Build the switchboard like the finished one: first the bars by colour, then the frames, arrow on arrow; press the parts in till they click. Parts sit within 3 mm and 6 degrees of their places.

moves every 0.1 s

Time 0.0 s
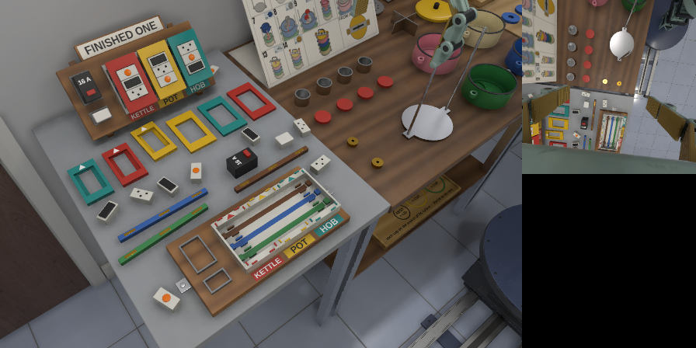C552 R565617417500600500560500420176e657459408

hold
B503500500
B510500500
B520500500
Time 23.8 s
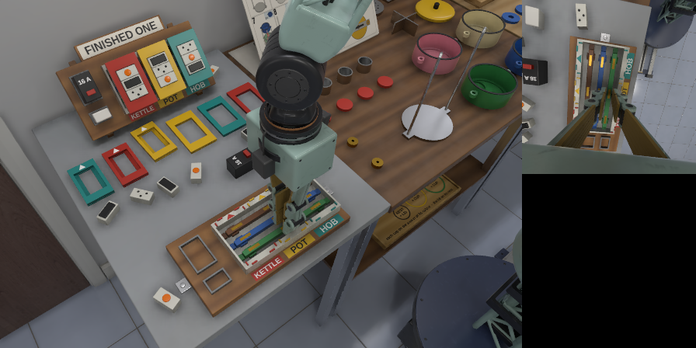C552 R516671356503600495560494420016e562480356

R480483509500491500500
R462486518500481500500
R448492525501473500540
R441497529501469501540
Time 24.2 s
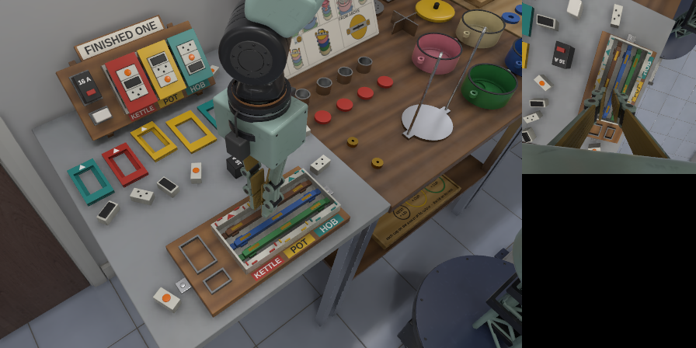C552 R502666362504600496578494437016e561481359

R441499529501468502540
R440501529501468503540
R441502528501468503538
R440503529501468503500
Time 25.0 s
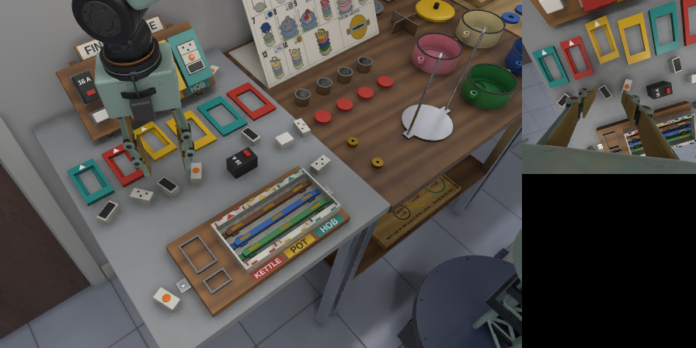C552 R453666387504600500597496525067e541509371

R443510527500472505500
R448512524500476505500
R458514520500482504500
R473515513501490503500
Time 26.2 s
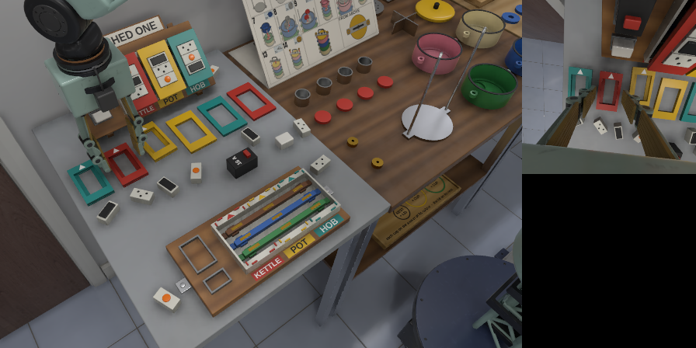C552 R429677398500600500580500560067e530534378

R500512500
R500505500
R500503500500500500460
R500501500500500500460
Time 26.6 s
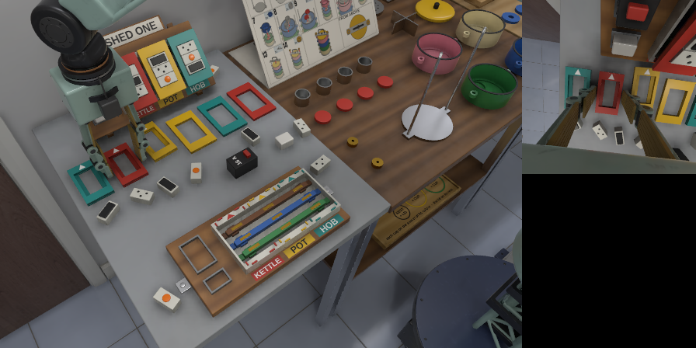C552 R429680398499600500580501560065e529536378

R500500500500500500460
R500500500500500500490
R500498499500500500490
R502490498500500500490
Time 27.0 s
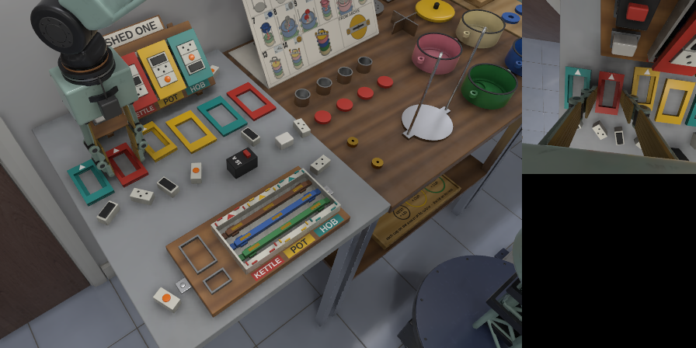C552 R429680398499600500580501560059e529535378

R507481495
R520475486
R534476476
R544479469
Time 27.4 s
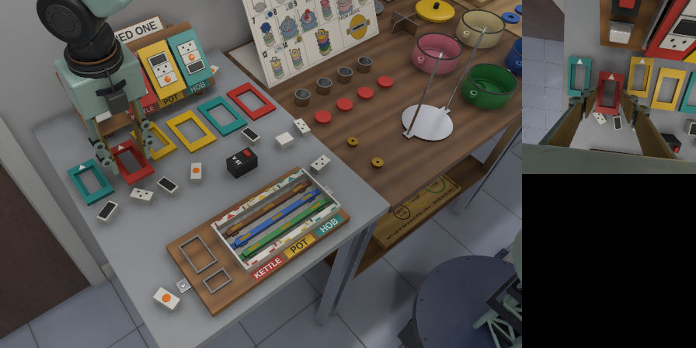C552 R437672393498600500580502560059e535521374

R547483467
R548488466
R548490466
R548492467
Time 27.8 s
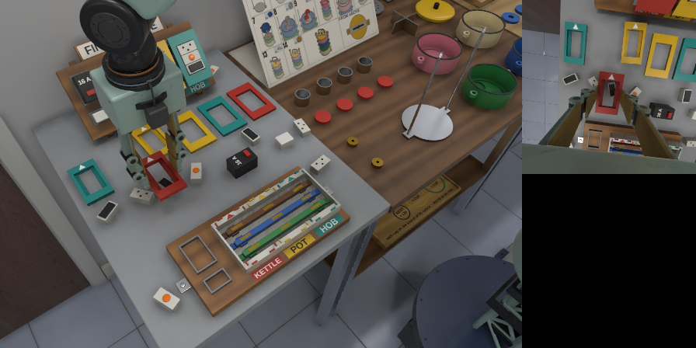C552 R456666378497600501580502560059e545502366

R548494466
R548496466
R548498465
R548500466
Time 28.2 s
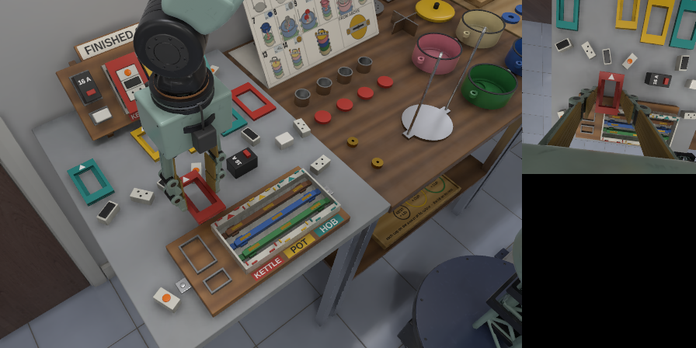C552 R476664364497600501580502560059e554489357

R547502467
R542504470
R535508475
R522510484499500497500
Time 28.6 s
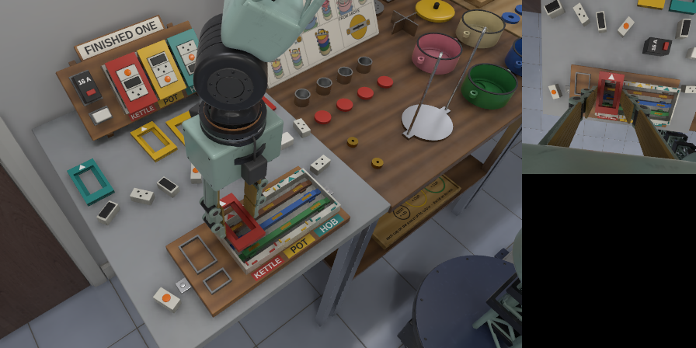C552 R494665351498600501580501560059e560482350

R511511492
R503508497
hold
hold
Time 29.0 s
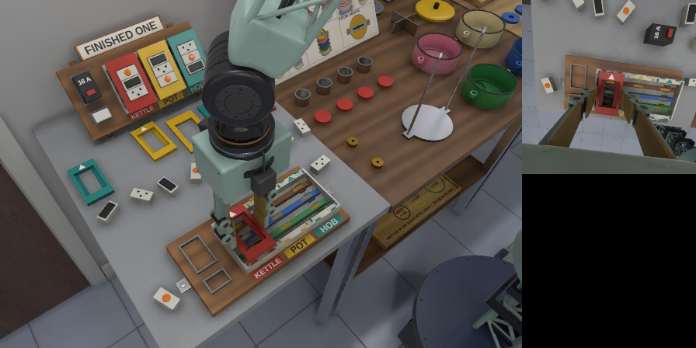C552 R497668349500600500580500560059e559483349

R500501500
R500503500
R500503500
R500503500
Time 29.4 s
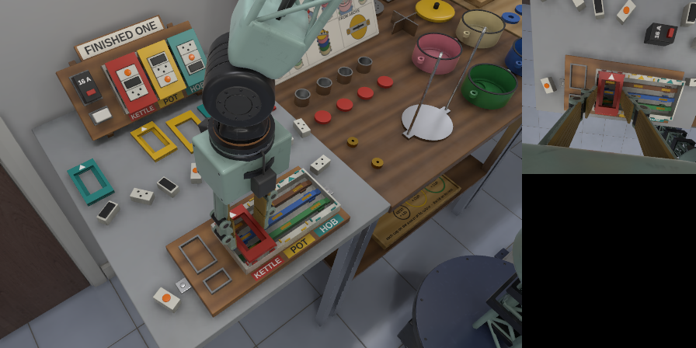C552 R497669349500600500580500560059e558484349

hold
R499501501
hold
R499501501
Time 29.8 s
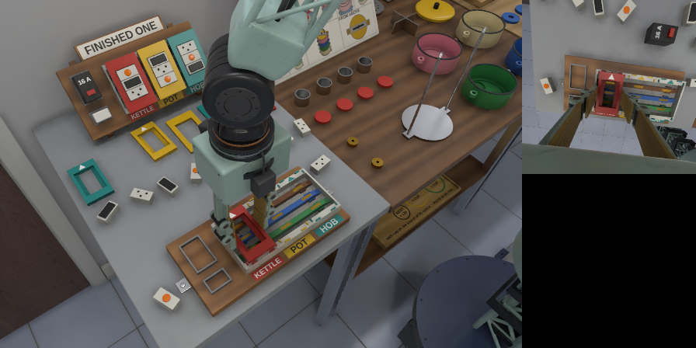C552 R497670349500600500580500560059e558484349

hold
R500501500
hold
hold
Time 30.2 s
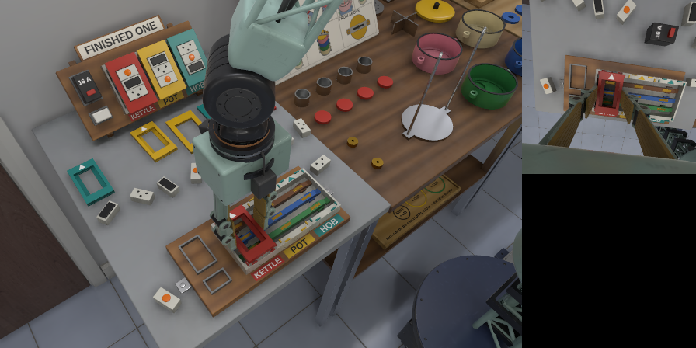C552 R497670349500600500580500560059e558484349

R500505500
R500509500
R500513500
R500516500
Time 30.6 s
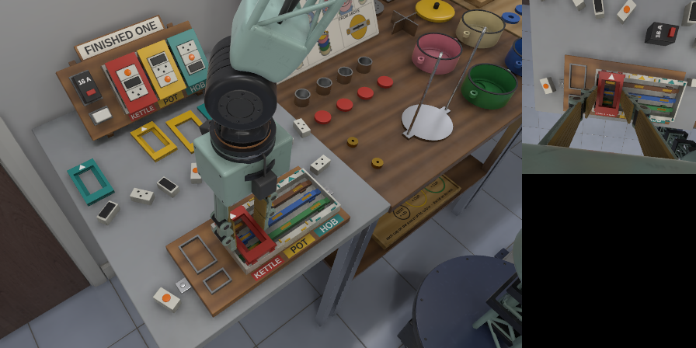C552 R497670349500600500580500560059e558484349

hold
hold
R500509500
R500504500
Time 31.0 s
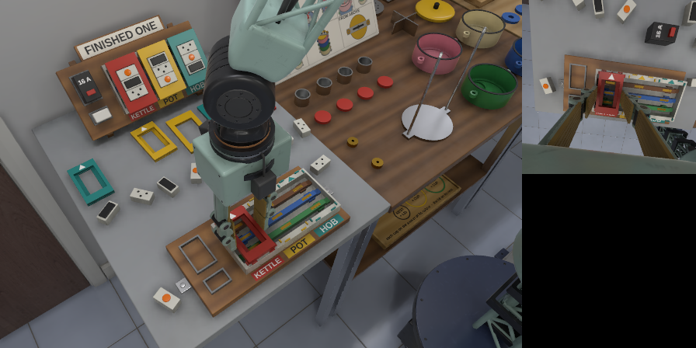C552 R497670349500600500580500560059e558485349

R500503500
hold
hold
R500500500
hold
hold
hold
R500500500500500500510
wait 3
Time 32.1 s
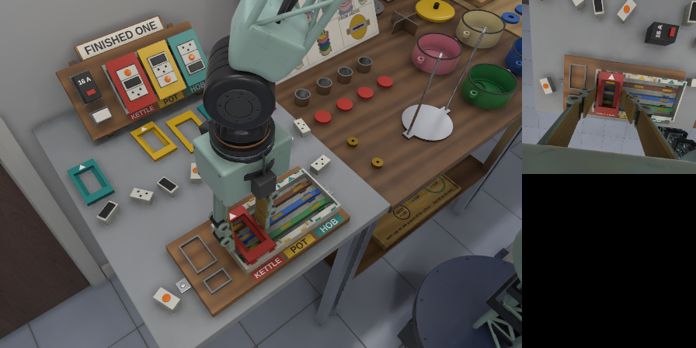C552 R497670349500600500580500560069e558484349

hold
hold
R500498500
R500492500
R495486506
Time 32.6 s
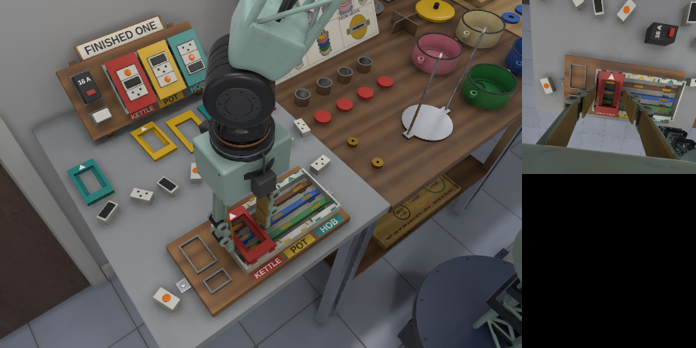C552 R497669349500600500580500560069e559484349

R482483521500499500500
R470486535500499500497
R463492544500499500500
R461498547500499500500
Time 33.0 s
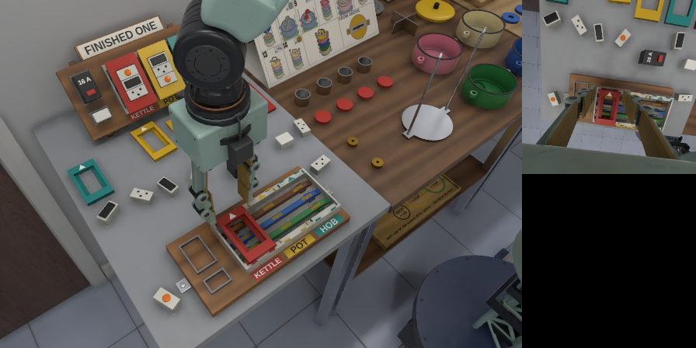C552 R487663362500600500579500561066e558485357

R460502548
R460504548501499501500
R461504547
R461505548501499502500
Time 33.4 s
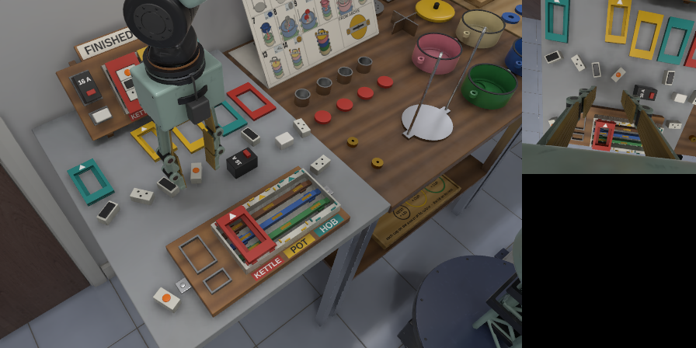C552 R470664381501600499578500562066e551495369

R460507548501498502500
R460509548
R460511547
R463512545502499502500
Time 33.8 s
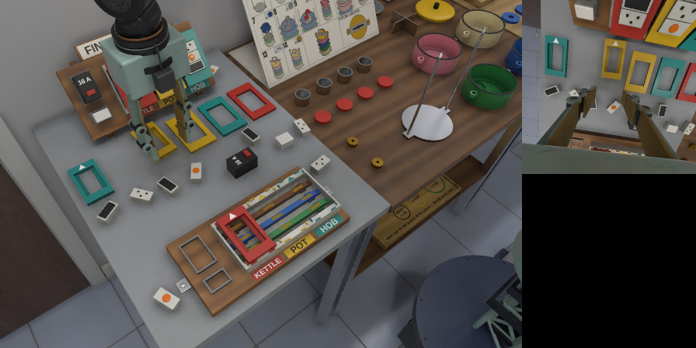C552 R454667401502600499577500564066e543509381

R466514540
R473515532
R483515520
R492512508
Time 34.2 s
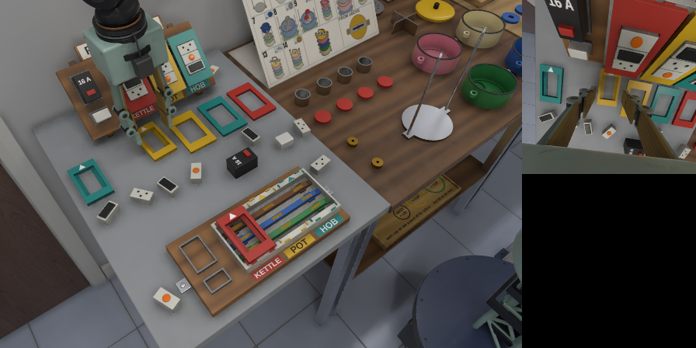C552 R443672415502600499576499564066e537524388

R497507502
hold
hold
hold
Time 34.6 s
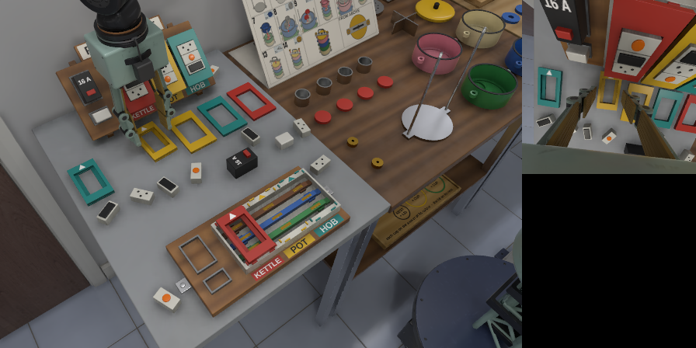C552 R442674416500600500577500564066e537524388

R500508500
R501515500
R501517500500499500500
R500512500
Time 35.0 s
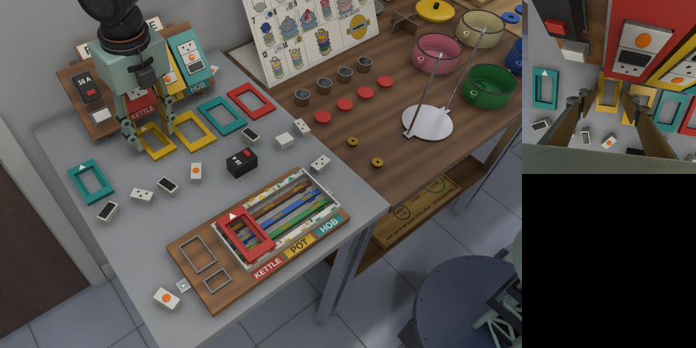C552 R442679416500600500576500565066e536527389

R500506500
R500503500500500500460
R500500499500500500460
R500500500500500500460
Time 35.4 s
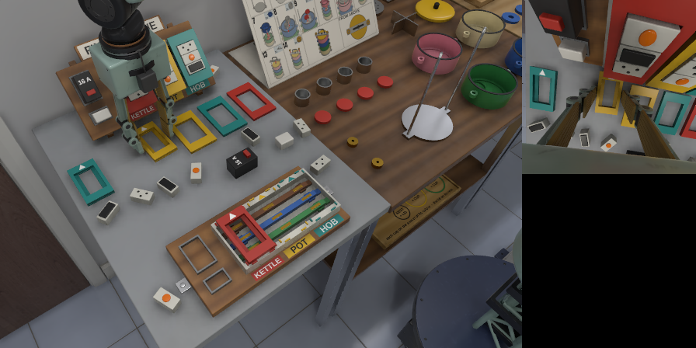C552 R442680416500600500576500565066e535528389

R500501500
R500500500500500500460
R500500500500500500490
R500498500500500500490
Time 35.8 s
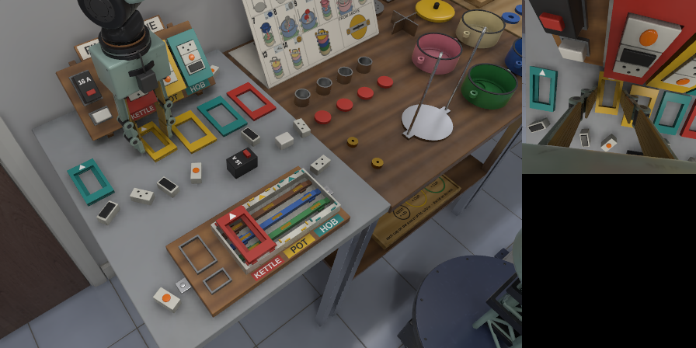C552 R442680416500600500576500565059e535528389

R503490498500500500490
R508481494
R522474483500501500500
R535474472
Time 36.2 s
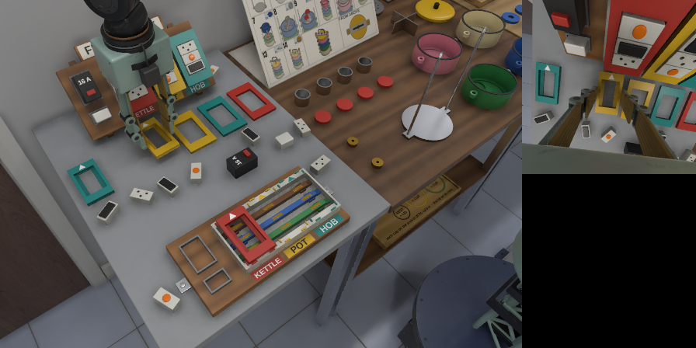C552 R446674413499600500576501565059e539519387

R545479465500501499500
R547484463
R549489462499501497500
R549491462499502497500
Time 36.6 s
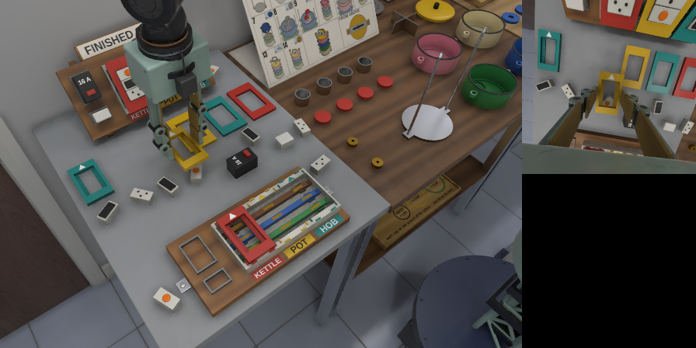C552 R466667397497600501577501564059e549499377

R548493462
R548495463499501497500
R549496462498501497500
R549497462
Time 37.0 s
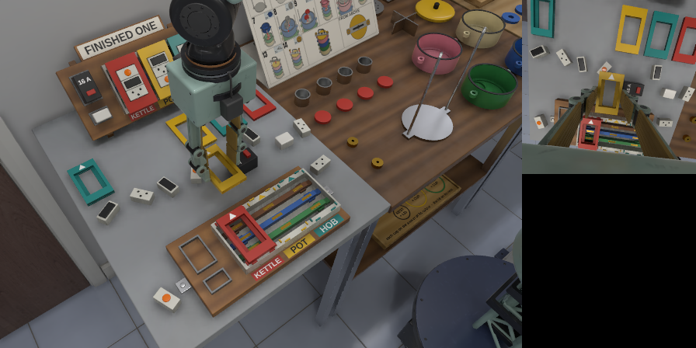C552 R486664381498600501579501562059e558486368

R549499462499501497500
R548502463499501497500
R544505466
R537507471499501498500
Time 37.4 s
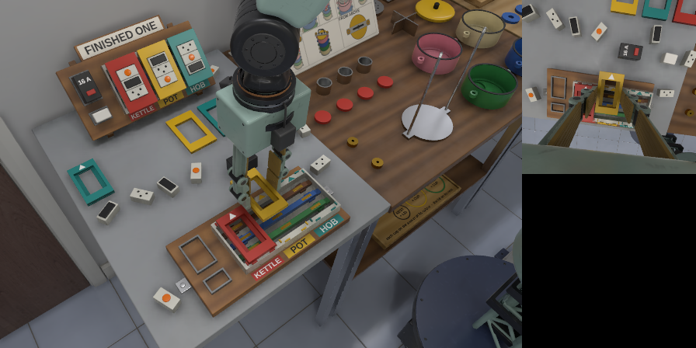C552 R505664366498600501579501561059e565477359

R524510481
R512511491
R503508497
hold
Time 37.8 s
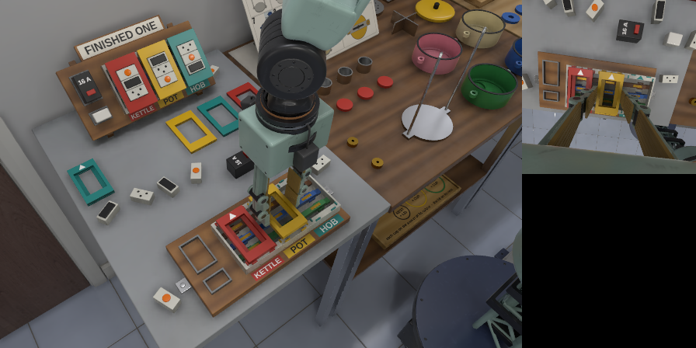C552 R512668361500600500580500560059e565478356

hold
R500500500
hold
R500502500
R500503500
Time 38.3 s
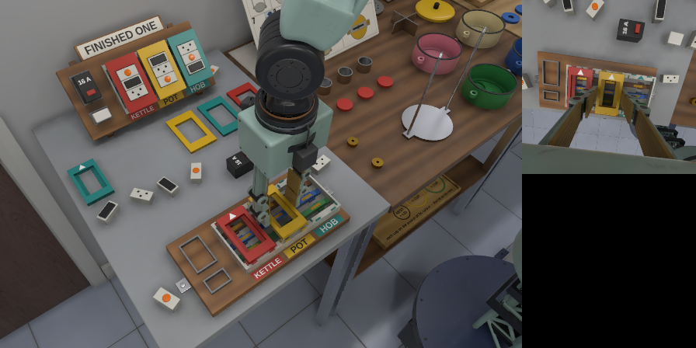C552 R512668361500600500580500560059e564478356

R500503500
R500502500
R500502499
hold
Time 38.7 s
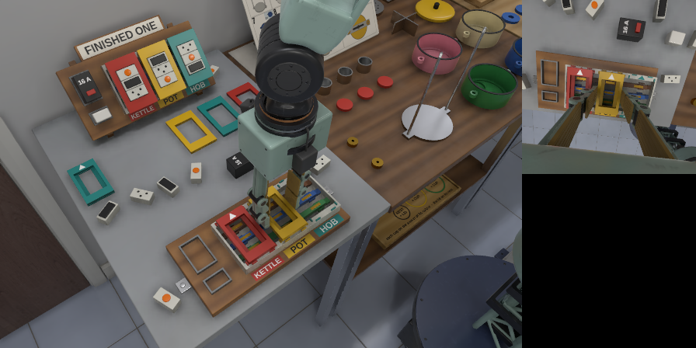C552 R512670361500600500580500560059e563479356

R501500499
R501501499
hold
R500501500
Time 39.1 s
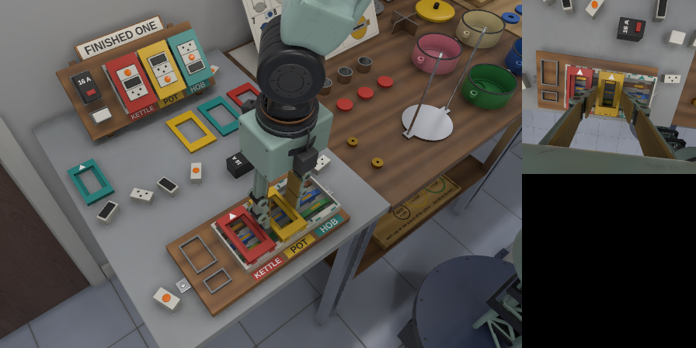C552 R512670360499600500580500560059e563479356

hold
hold
R500505500
R500509500
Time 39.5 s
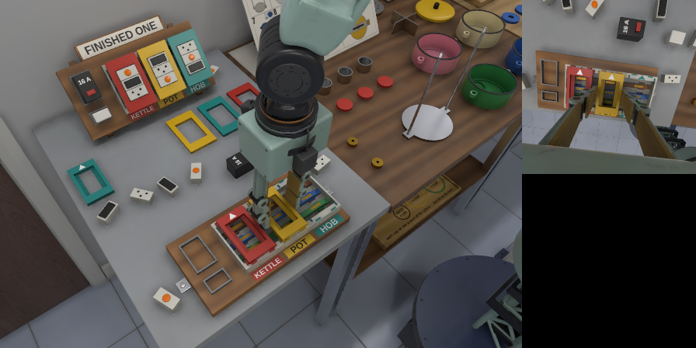C552 R512670360500600500580500560059e563479356

R500513500
R500516500
R500516500
R500515500
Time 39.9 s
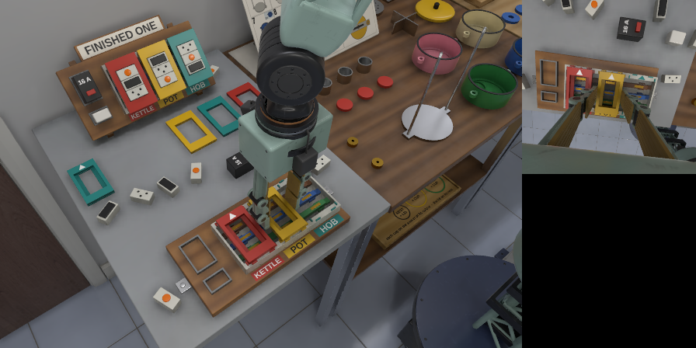C552 R512670361499600501580500560059e563479356

R500509500
R500504500
R500503500
hold
hold
R500500500500500500500
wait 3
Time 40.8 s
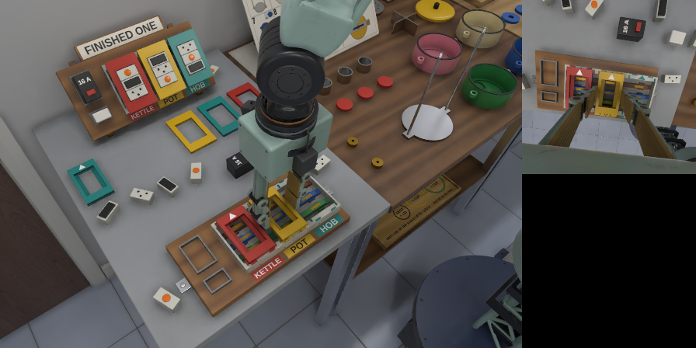C552 R512670361499600501580500560059e563479356

hold
hold
hold
hold
R500500500500500500510
R500500500500500500505
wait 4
R500499500
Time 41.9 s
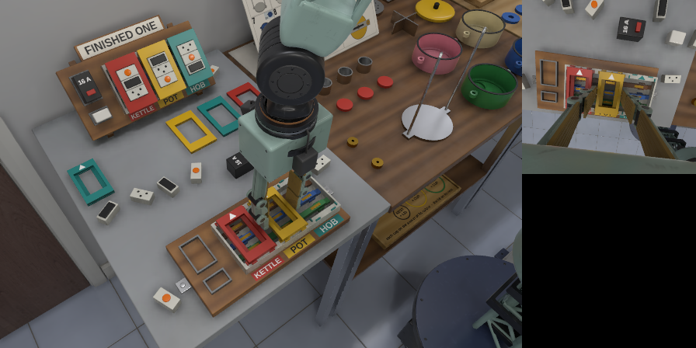C552 R512670361499600501580500560064e563479356

R500493500
R495486501499500499500
R476483506
R456486511500500500508
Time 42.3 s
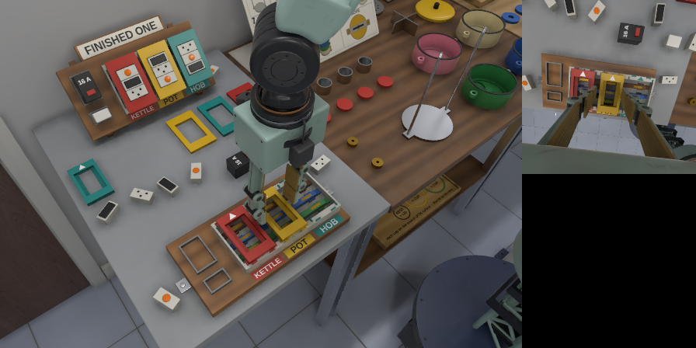C552 R511666361500600500580500560064e565477357

R443492514
R439497515500500500500
R437501516
R438502516
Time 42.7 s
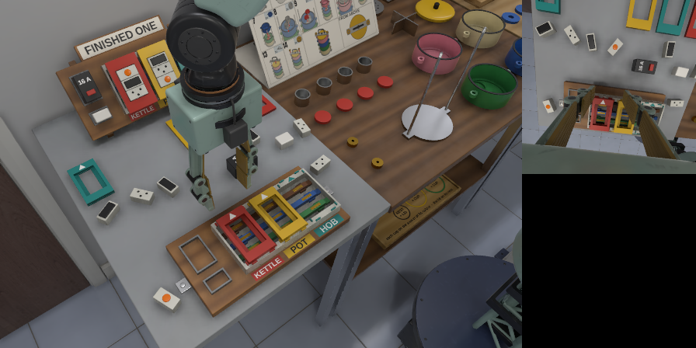C552 R484663368502600500580499560072e556487360

R438502516
R437504516
R437506515
R437507515
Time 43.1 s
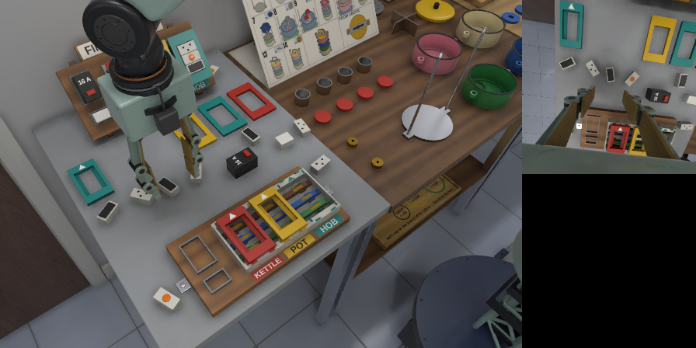C552 R459664374503600499580498560072e545502364

R437507516
R438508516
R439510515
R441512515
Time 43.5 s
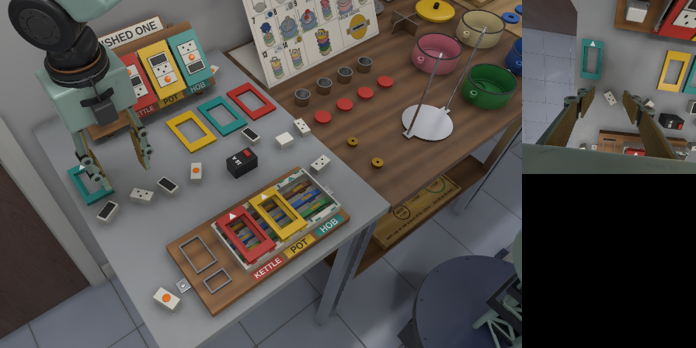C552 R436666380503600499580498560072e533524368

R446513514
R453514512
R468515507
R482515503
